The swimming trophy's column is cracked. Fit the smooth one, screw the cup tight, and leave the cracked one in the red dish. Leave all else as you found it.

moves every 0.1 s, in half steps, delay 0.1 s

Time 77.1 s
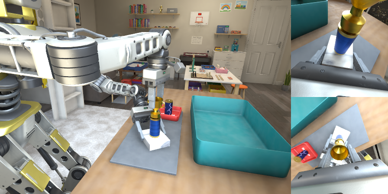C520 R511557392500600500442500419048e469512335 L511590393532556424408500461080e439562482

R500500500500504500500
hold
R500500500500500500531
hold
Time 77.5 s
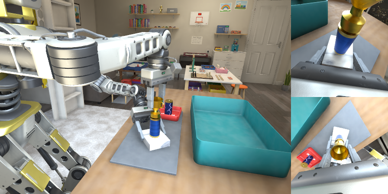C520 R511557392500600500434500425048e469512335 L511590393532556424408500461080e439562482

R500500500500496500500
R500500500500464500500
R500500500500426500500
R500500500500404500500
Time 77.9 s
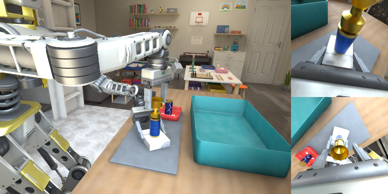C520 R511557392500600500443500418079e469512335 L511590393532556424408500461080e439562482

R500500500500394500500
R500500500500390500500
R500500500500390500500
R500500500500390500500
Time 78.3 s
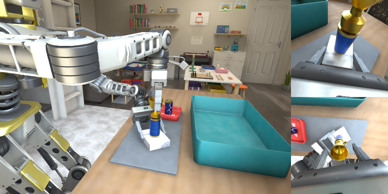C520 R511557392500600500516500401079e469511335 L511590393532556424408500461080e439562482

R498500499500390500500
R498500499500390500500
R500500500500390500500
R500500500500390500500
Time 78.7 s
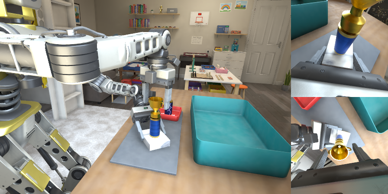C520 R511557392500600500584500446079e468511335 L511590393532556424408500461080e439562482

R500500500500390500500
R500500500500390500500
R500500500500390500500
R500500500500390500500
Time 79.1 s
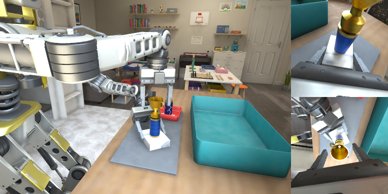C520 R511557392500600500597500525079e468510334 L511590393532556424408500461080e439562482

R500500500500398500461
R500500500500436500500
R500500500500482500500
R500500500499532502500
